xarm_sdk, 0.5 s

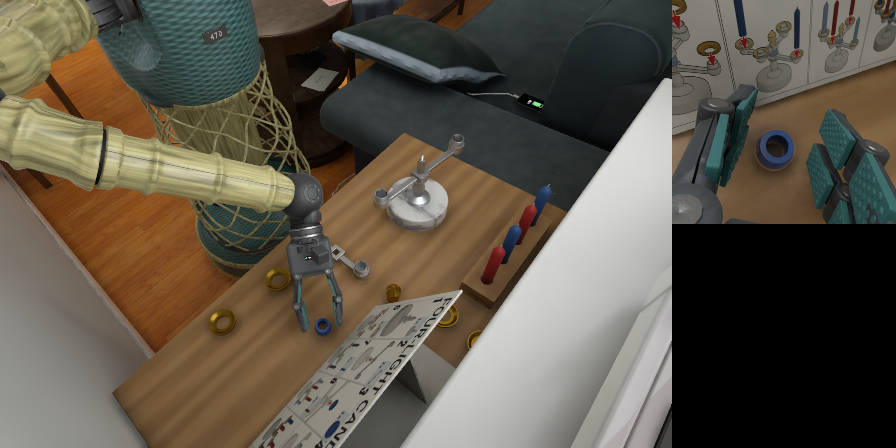R 834 -198 52, 66 -39 -65, -50 -87 1, 52. Base. Camera 1131 -319 752, -51 32 -80, 62 78 -9
arm.set_servo_cartesian([833.7, -198.5, 52.4, 179.2, -49.8, -29.3])
arm.set_gripper_position(392)
base.move(0.0, 0.0, 0.0)

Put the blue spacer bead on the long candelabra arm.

arm.set_servo_cartesian([839.4, -201.2, 35.1, 179.4, -49.8, -29.5])
arm.set_gripper_position(368)
base.move(0.1, 0.0, 0.0)
